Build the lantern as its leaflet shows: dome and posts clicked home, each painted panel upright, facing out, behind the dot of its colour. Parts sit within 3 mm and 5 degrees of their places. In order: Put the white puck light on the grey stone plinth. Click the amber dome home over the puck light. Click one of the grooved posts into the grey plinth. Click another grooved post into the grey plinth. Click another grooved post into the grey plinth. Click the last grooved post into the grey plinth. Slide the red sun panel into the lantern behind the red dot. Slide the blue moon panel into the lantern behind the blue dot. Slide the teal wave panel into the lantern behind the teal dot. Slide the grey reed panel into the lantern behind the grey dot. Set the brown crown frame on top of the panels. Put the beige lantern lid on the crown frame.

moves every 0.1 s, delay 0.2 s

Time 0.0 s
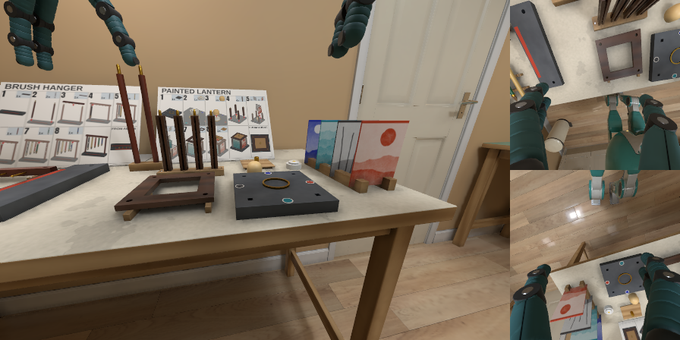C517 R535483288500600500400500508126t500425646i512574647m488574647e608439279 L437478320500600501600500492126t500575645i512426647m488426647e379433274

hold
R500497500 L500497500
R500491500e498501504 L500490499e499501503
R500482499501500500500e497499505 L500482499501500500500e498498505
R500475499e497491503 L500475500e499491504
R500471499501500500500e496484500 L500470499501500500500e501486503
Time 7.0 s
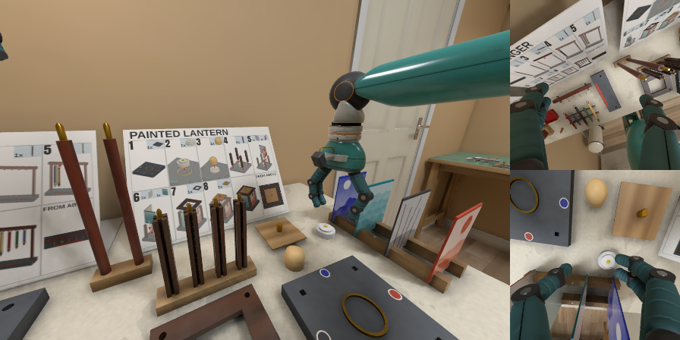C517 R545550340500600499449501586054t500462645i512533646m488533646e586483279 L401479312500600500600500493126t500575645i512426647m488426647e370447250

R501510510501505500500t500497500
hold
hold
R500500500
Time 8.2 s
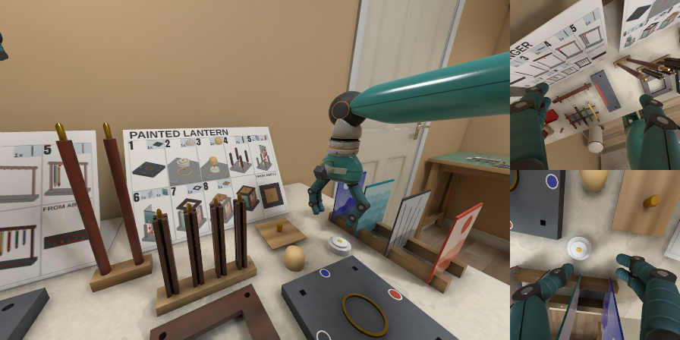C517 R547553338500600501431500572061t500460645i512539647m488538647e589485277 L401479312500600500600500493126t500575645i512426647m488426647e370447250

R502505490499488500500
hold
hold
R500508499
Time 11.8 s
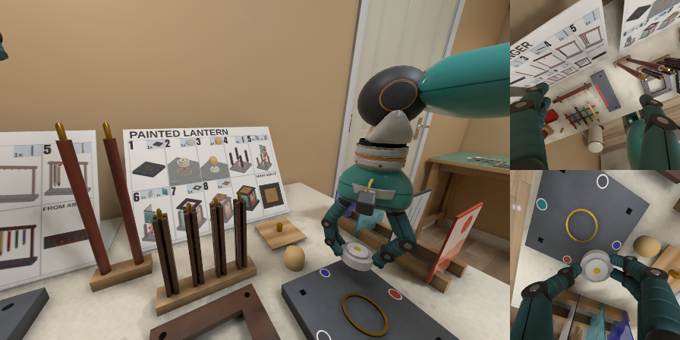C517 R541551303500600500419500559038t500473645i512528646m488528646e606483267 L401479312500600500600500493126t500575645i512426647m488426647e370447250

R496514484
R498516493
R499511498
hold
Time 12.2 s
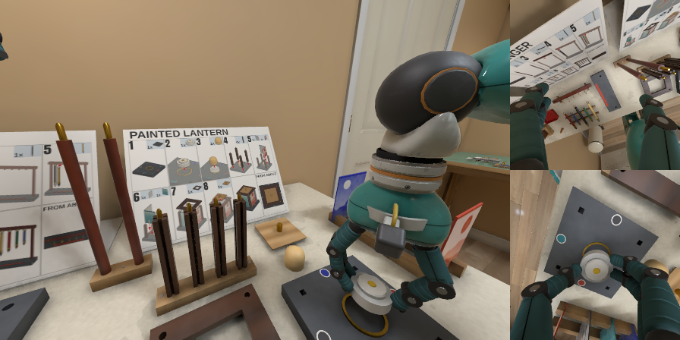C517 R539555293501600500420501560038t500473645i512528646m488528646e607487266 L401479312500600500600500493126t500575645i512426647m488426647e370447250

hold
hold
R500505502
R501510504
R501510503
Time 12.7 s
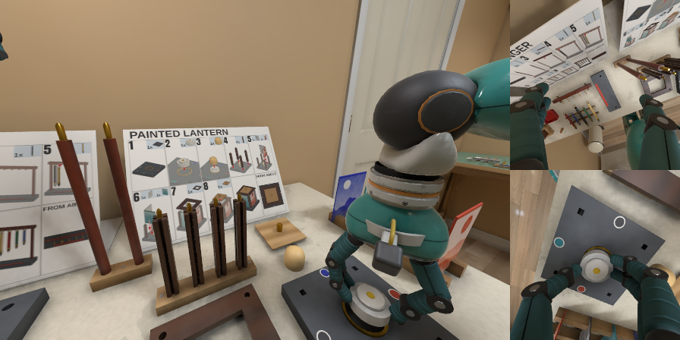C517 R538557293500600499420501560038t500473645i512528646m488528646e606488266 L401479312500600500600500493126t500575645i512426647m488426647e370447250

R500506501
R500505500
R500506500
hold
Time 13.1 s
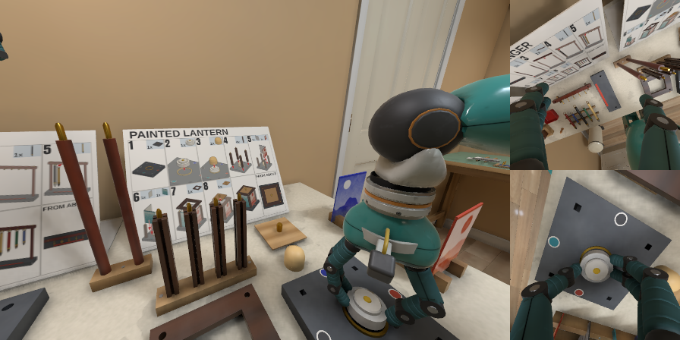C517 R539561294500600499420501560038t500473645i512528646m488528646e606489266 L401479312500600500600500493126t500575645i512426647m488426647e370447250

R500502500
hold
hold
R500500500
hold
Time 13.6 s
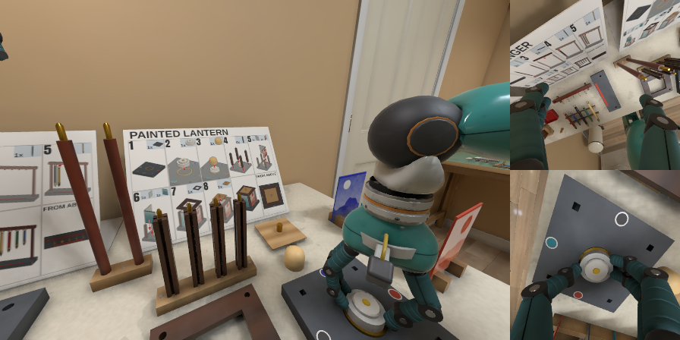C517 R539561294500600500420500560038t500473645i512528646m488528646e606490266 L401479312500600500600500493126t500575645i512426647m488426647e370447250

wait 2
Rt500519494i500484496m500484496
Rt500503500i500497500m500497500
Rt500499500i500501500m500501500
Rt500498500i500503500m500503500
Rt500498499i500504500m500504500
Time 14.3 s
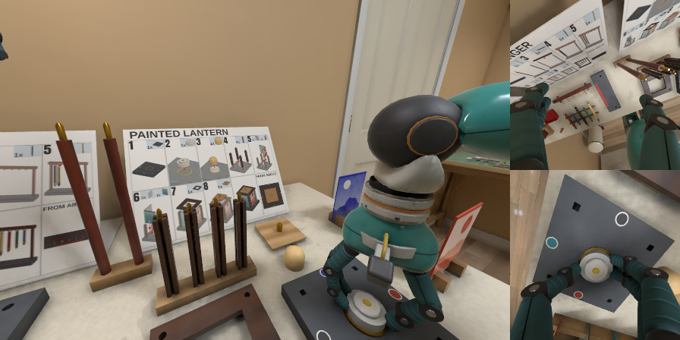C517 R539561294500600499420501560041t500470646i512529647m488529646e606490266 L401479312500600500600500493126t500575645i512426647m488426647e370447250

Rt500495500i500506500m500505500
Rt500495500m500505500
Ri500503500m500503500
hold
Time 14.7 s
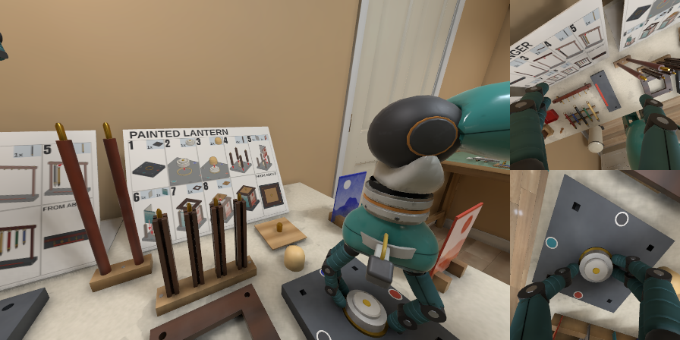C517 R539561294500600499420501560052t500466645i512534646m488534646e606490266 L401479312500600500600500493126t500575645i512426647m488426647e370447250

hold
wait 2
R500488500
R499477501500499500500t500499500
R495475508500496500500
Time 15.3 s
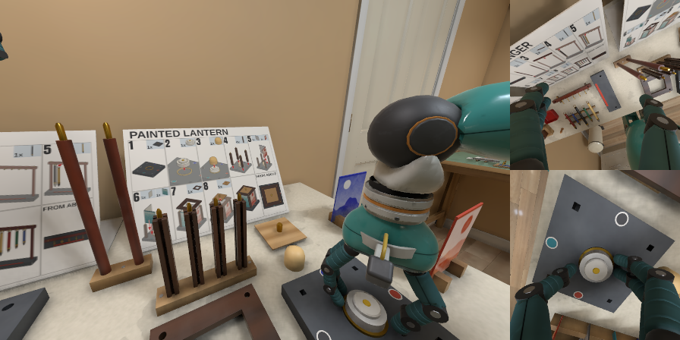C517 R539560294500600499420501560053t500465645i512535646m488535646e606489266 L401479312500600500600500493126t500575645i512426647m488426647e370447250

R490481515500491500500t500498500i500502500m500502500
R481490527500484500500
R474499537500477500500
R470504542500474500500
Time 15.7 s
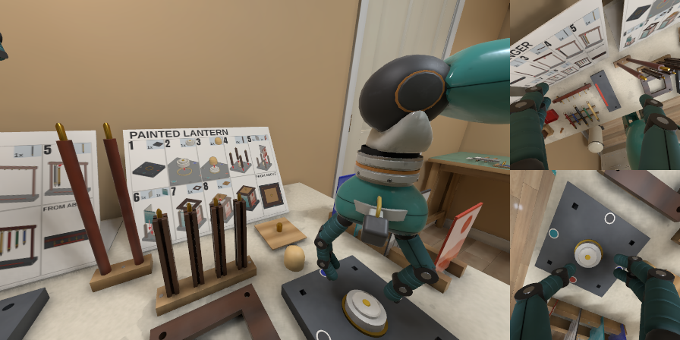C517 R534551300500600500413500549055t500463645i512536646m488536646e601485270 L401479312500600500600500493126t500575645i512426647m488426647e370447250

R471505542501475501500
R476504535501479501500
R483503525501484500500
R491502513501491500500
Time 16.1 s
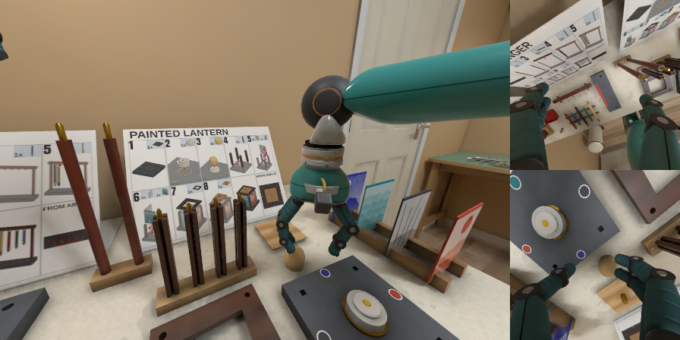C517 R522553319500600499401500513056t500463645i512536646m488536646e585486279 L401479312500600500600500493126t500575645i512426647m488426647e370447250

hold
hold
hold
R500500500
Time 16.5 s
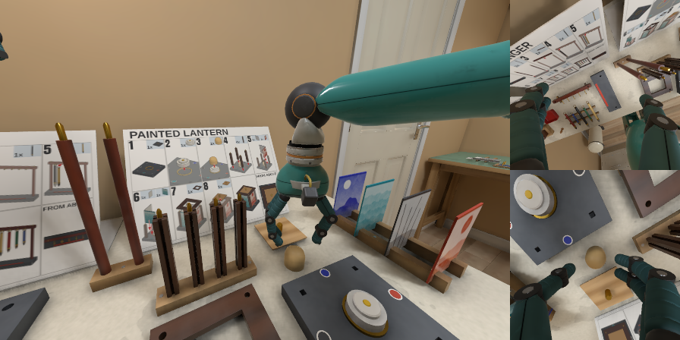C517 R520553321500600500400500508056t500463645i512536646m488536646e582487280 L401479312500600500600500493126t500575645i512426647m488426647e370447250

R500501501
R500509503
R500518504
R500523503
R499522502t500504500i500496500m500496500
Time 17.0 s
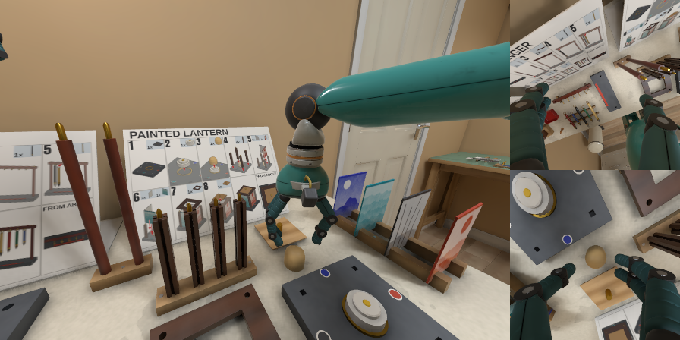C517 R520557322500600500400500508057t500463645i512536646m488536646e581489280 L401479312500600500600500493126t500575645i512426647m488426647e370447250

R499521501i500497500m500497500
R500518500t500514497i500489498m500489498
R501511499t500502500i500498500m500498500
R500504500t500512498i500490499m500490499e498498501
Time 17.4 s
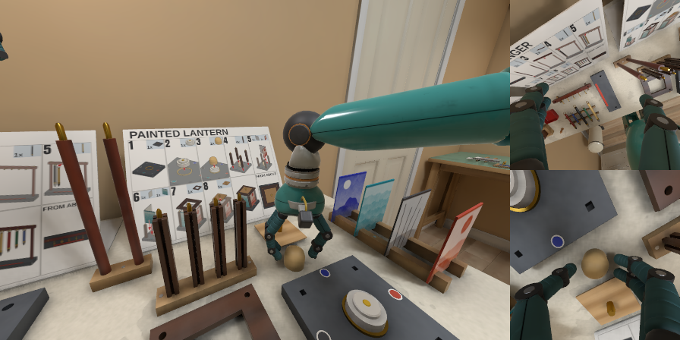C517 R520565322500600500400500508051t500466645i512534646m488534646e579493279 L401479312500600500600500493126t500575645i512426647m488426647e370447250

Rt500495502i500502501m500502501
Rt500502501i500498501m500498501
R500501499t500497501i500501501m500496501
Rm500496500
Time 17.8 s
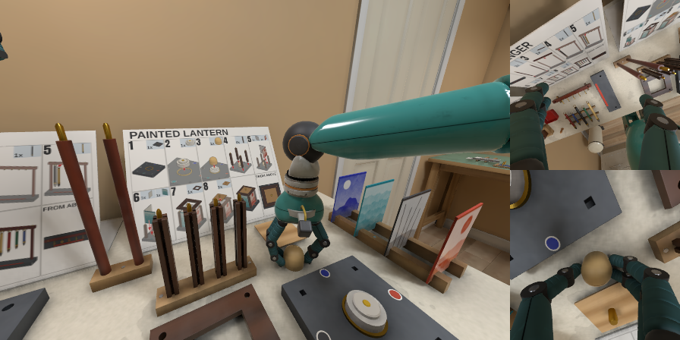C517 R520567322500600500400500508041t500471645i512529646m488529646e578493279 L401479312500600500600500493126t500575645i512426647m488426647e370447250

Ri500501500m500495500
Rt500501500i500499500m500499500
Rt500512497i500490498m500491498
Rt500520494i500485496m500486496
